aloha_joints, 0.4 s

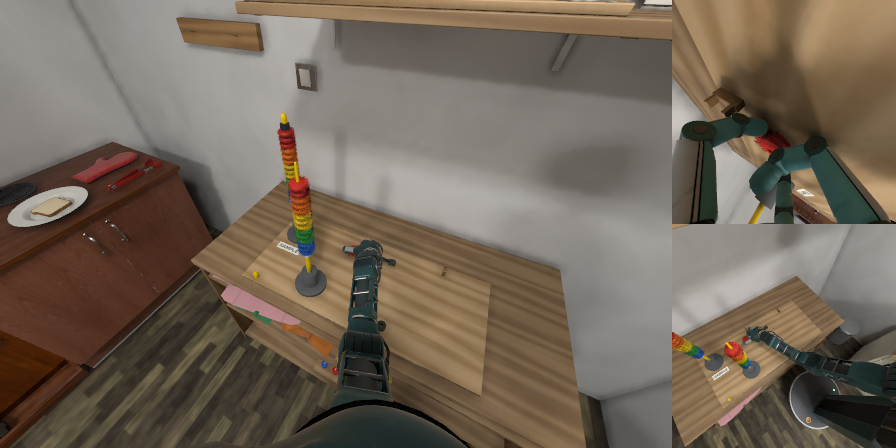R joints -15 31 54 -23 -23 -114, 688 195 12, 43 45 -78, -88 41 -24, 47, tips 0 -30 141, -19 -11 99, -39 22 153. Torso joints 654. Base. Head 23 45. Camera 105 32 772, 65 28 -70, 40 -92 0
[-0.262, 0.536, 0.942, -0.406, -0.398, -1.991, 0.32, 0.000, -0.030, 0.141, -0.019, -0.011, 0.099, -0.039, 0.022, 0.153, 0.654, 0.000, 0.000, 0.000, 0.408, 0.780]

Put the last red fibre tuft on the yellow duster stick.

[-0.266, 0.519, 1.091, -0.313, -0.521, -2.102, 0.22, 0.000, -0.026, 0.140, -0.018, -0.011, 0.099, -0.032, 0.018, 0.152, 0.654, 0.000, 0.000, 0.000, 0.408, 0.780]
